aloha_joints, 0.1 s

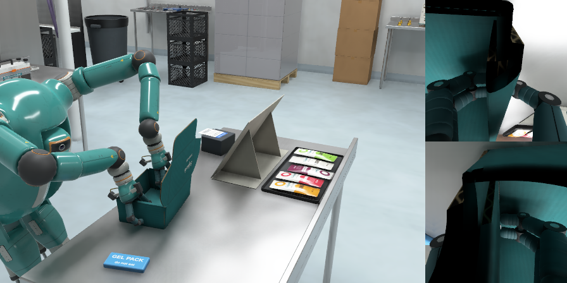R joints 94 56 -85 115 55 -77 1, 516 -144 12, 42 -9 -90, 8 100 -6, 8, tips 0 -12 128, 12 13 129, -12 12 131. L joints 127 45 -123 106 79 -44 -1, 527 99 22, 33 -1 -94, 6 100 1, 4, tips 0 9 126, 12 -12 128, -12 -12 130. Torso joints 437. Base. Camera 1009 -1302 797, -21 90 -37, 97 23 1
[2.213, 0.782, -2.150, 1.855, 1.381, -0.773, -0.015, 0.04, 0.000, 0.009, 0.126, 0.012, -0.012, 0.128, -0.012, -0.012, 0.130, 1.638, 0.976, -1.487, 2.004, 0.957, -1.350, 0.011, 0.06, 0.000, -0.012, 0.128, 0.012, 0.013, 0.129, -0.012, 0.012, 0.131, 0.437, 0.000, 0.000, 0.000]

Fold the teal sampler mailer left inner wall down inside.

[2.219, 0.753, -2.170, 1.918, 1.197, -0.821, 0.192, 0.00, 0.000, -0.004, 0.118, 0.012, -0.004, 0.126, -0.012, 0.005, 0.119, 1.628, 0.969, -1.501, 2.010, 0.916, -1.355, 0.034, 0.05, 0.000, -0.012, 0.128, 0.012, 0.013, 0.129, -0.012, 0.011, 0.130, 0.437, 0.000, 0.000, 0.000]
